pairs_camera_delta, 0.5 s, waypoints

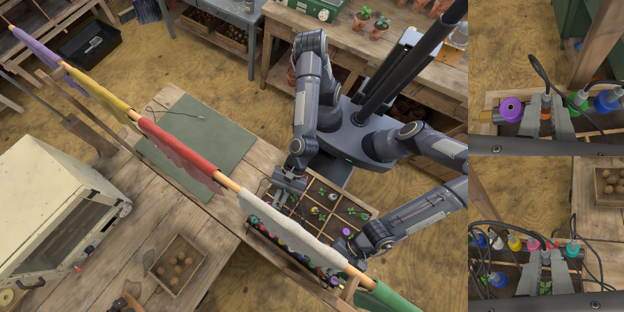R 152 169 766, -30 89 36, -90 -39 21, 11. L 326 401 765, -51 74 45, -68 -66 31, 11. Base. Camera 1018, -5 -38 -92

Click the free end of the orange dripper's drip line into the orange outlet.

R: position x=+0 y=+0 z=+0 grip=-11 | L: position x=+6 y=-9 z=-5 rotation rx=+0.4 ry=+0.3 rz=-0.1 grip=+15 | base forward=+0 left=+0 turn_left=+0.0
